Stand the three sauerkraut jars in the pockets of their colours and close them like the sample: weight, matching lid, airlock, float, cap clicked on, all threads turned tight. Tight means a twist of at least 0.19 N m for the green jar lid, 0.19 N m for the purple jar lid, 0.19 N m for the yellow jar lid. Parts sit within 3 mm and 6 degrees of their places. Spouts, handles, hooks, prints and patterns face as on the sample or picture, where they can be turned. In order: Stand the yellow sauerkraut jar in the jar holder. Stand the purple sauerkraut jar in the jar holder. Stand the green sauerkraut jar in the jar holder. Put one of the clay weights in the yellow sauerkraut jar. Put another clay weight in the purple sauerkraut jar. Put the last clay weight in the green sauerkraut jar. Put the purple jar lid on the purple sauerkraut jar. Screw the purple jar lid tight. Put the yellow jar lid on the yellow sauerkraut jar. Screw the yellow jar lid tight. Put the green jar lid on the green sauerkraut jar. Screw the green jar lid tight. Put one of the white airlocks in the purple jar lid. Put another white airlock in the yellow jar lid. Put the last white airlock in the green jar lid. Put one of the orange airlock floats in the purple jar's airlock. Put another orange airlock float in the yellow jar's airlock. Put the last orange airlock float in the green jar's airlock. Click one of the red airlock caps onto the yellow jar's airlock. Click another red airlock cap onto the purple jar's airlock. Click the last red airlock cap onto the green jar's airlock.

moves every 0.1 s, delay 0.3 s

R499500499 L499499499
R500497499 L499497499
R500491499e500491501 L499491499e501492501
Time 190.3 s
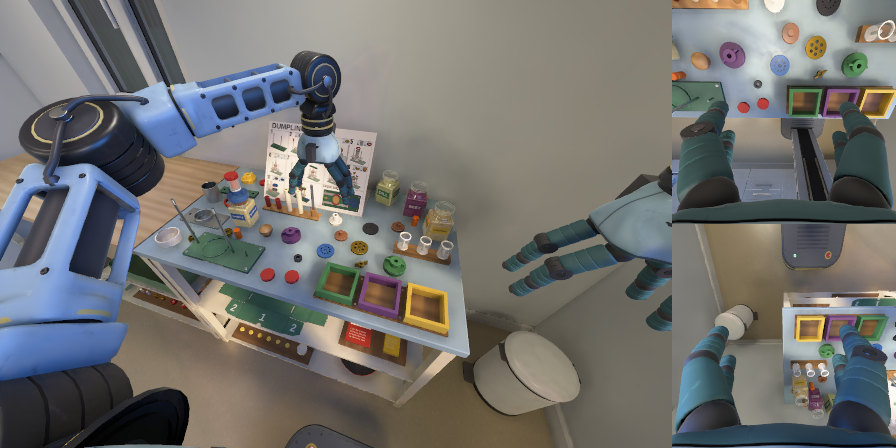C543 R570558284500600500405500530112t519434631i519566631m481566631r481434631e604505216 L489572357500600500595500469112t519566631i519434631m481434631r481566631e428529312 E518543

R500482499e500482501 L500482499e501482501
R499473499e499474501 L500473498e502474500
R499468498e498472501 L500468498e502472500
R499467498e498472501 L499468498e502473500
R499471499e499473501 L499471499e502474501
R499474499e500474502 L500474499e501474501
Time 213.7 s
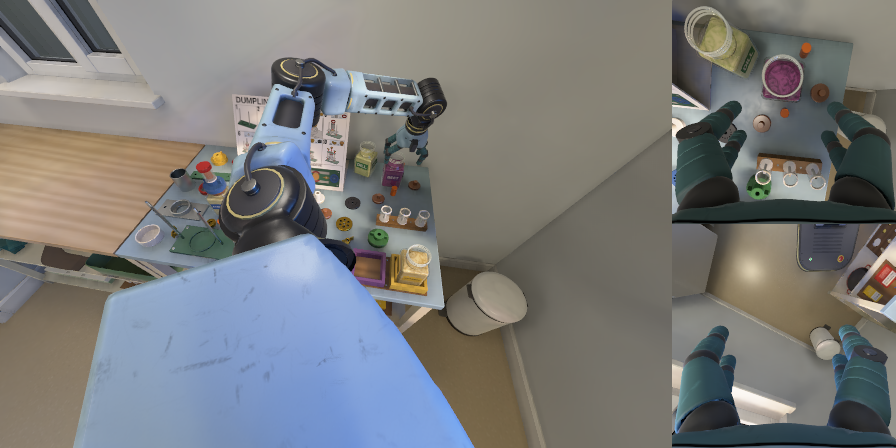C554 R596553179500600500464500593112t519434631i519566631m481566631r481434631e551522120 L551613401502594533600500494089t519553631i519448631m481448631r481552631e480547356 E569554

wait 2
L499503506500502500500
L499506513500504500500
L499512522500507500500
L500516527501508500500
L500519529501509500500e516503499
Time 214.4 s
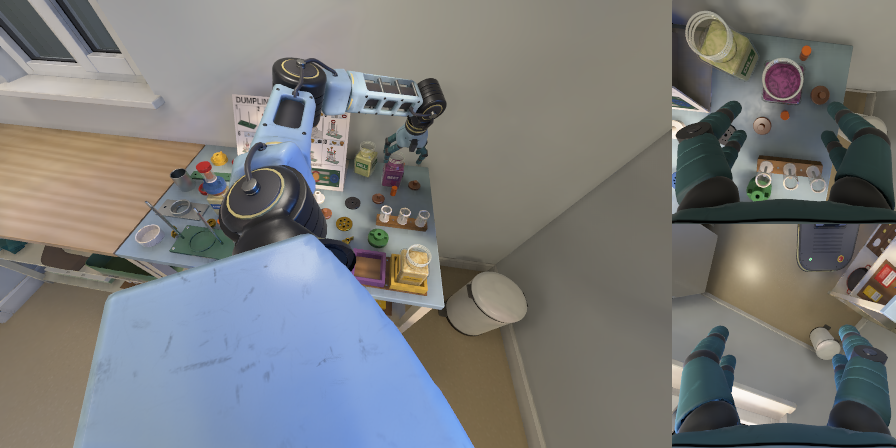C554 R596553179500600500464500593112t519434631i519566631m481566631r481434631e552522121 L552614402502594534600500494089t519553631i519448631m481448631r481552631e480547356 E569554

L499522527501508499500e517504499
L499526519501506499500
L499529511
L499531504
L499531500
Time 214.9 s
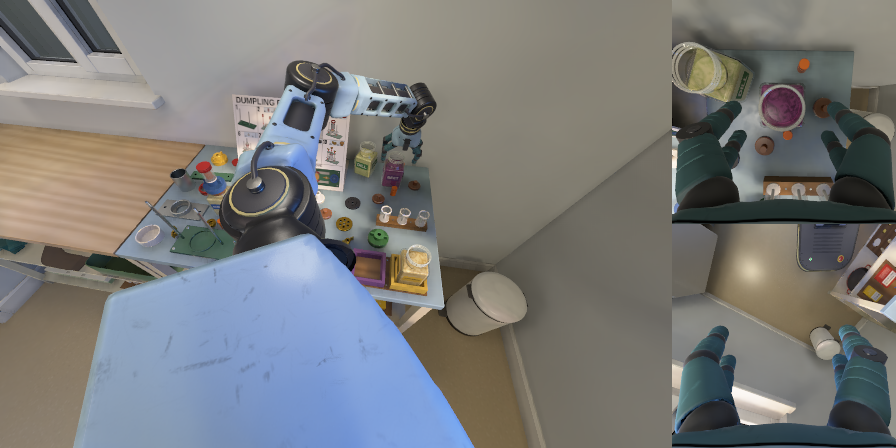C554 R596554179500600500464500593112t519434631i519566631m481566631r481434631e551522120 L552621412505594533599500483089t519553631i519448631m481448631r481553631e485548356 E569554

L499528499
L499523499
L499515499
hold
hold
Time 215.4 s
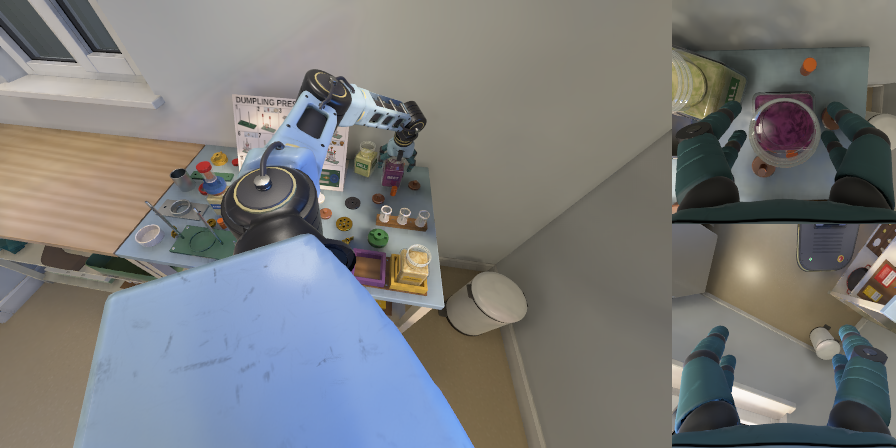C554 R596553179500600500464500593112t519434631i519566631m481566631r481434631e551522120 L552634415507594534598500480089t519553631i519448631m481448631r481553631e491553355 E569554

hold
Lt500494500i500505500m500505500r500495500
Lt500488500i500511500m500511500r500489500
Lt500488500i500511500m500511500
Lt500488500i500511500m500511500r500489500
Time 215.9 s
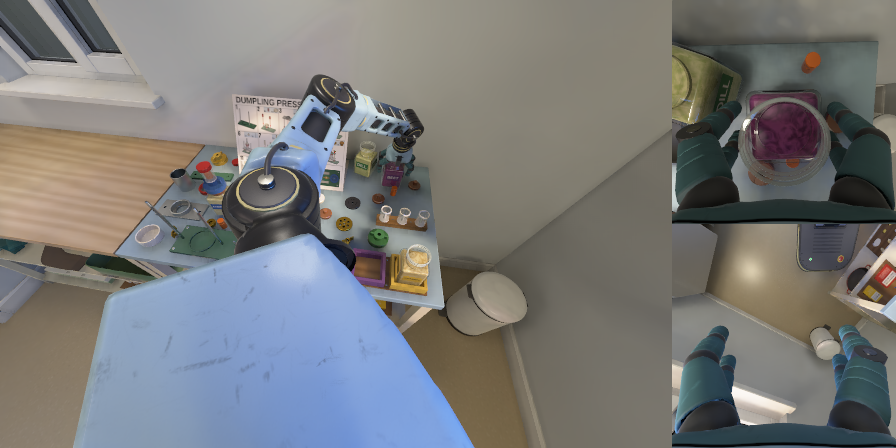C554 R596553179500600500464500593112t519434631i519566631m481566631r481434631e551522121 L552637415507594534598500480089t519553631i519448631m481448631r481552631e492554355 E569554

Lt500499500i500500499m500500499r500500499
Lt500490499i500517499m500516499r500484499
Lt500479497i500534495m500533495r500468495
Lt500471494i500545489m500543489r500457489
Li500543489
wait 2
L499490499
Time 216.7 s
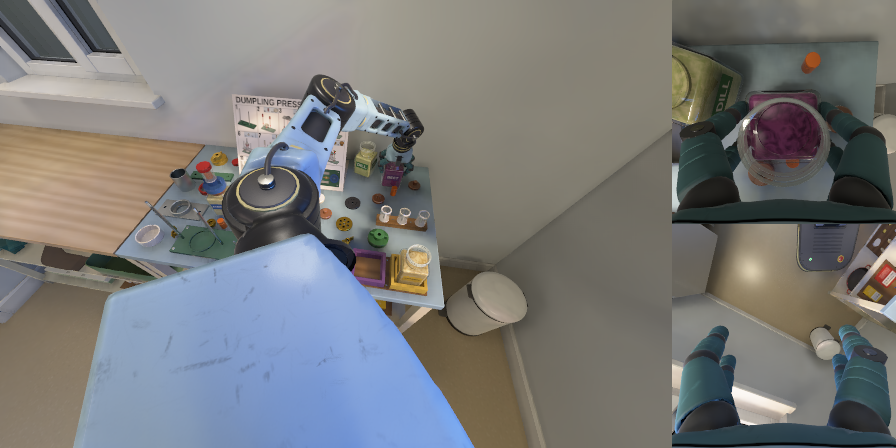C554 R596553179500600500464500593112t519434631i519566631m481566631r481434631e551522120 L552637415507594534598500480067t519541631i519457631m481458631r481542631e492554355 E569554

L499480499500499500500
L500464498500496500500
L500451494500491500500
L501439488500485500500
L502435482500481499500
L502440475500478499500
L503449469500477500500e499483499
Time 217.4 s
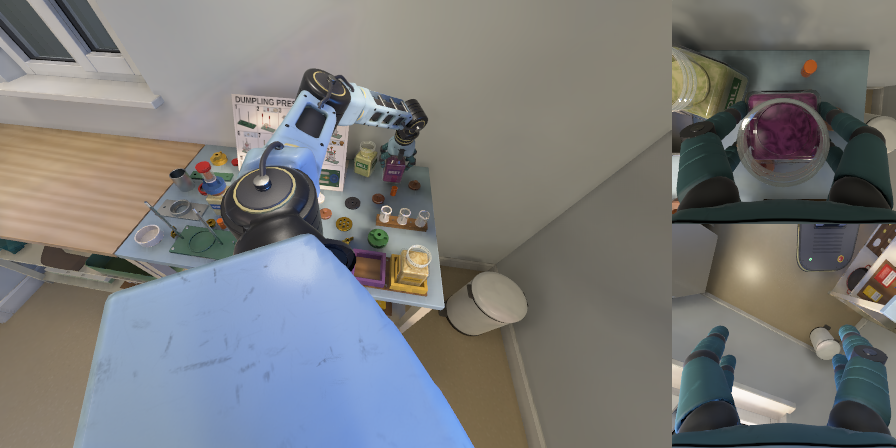C554 R596553178500600500464500593112t519434631i519566631m481566631r481434631e551522120 L552629415505594534599500484067t519541631i519457631m481458631r481542631e489551355 E569554

L503463463500476500500e503485499
L505473458500476500500
L505485453500476500500
L505493449500476500500
L502501446500476501500
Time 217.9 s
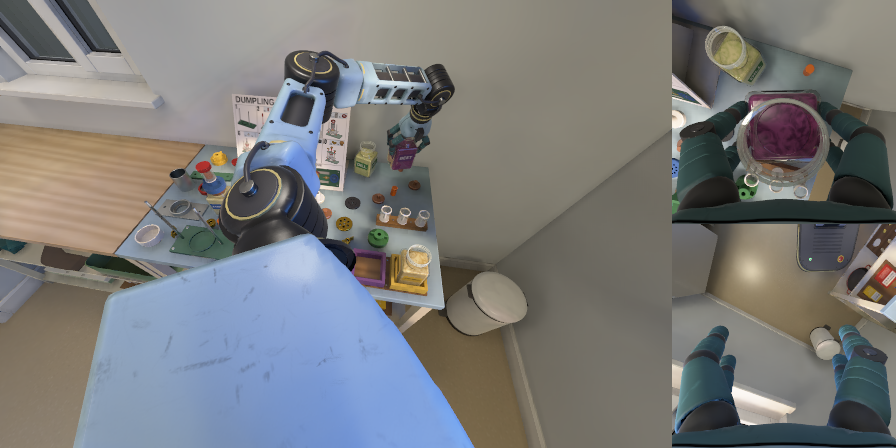C554 R596553179500600500464500593112t519434631i519566631m481566631r481434631e551522120 L553607405496594534599499514067t519541631i519457631m481458631r481542631e486543355 E569554

L500504445500476501500
L495506445500475500500
L491507445500475500500
L485507446499475500500
L480507447499476500500
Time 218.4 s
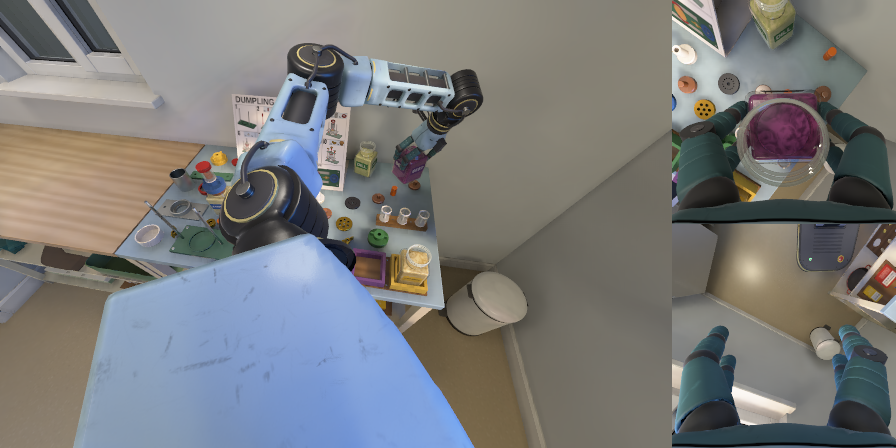C554 R596553179500600500464500593112t519434631i519566631m481566631r481434631e551522120 L554606383483594530587499549067t519541631i519457631m481458631r481542631e488542355 E569554

L475507448499476500500
L470508448499476500500
L465508449499476501500e485502501
L461508449499476501500
L457509451499475501500
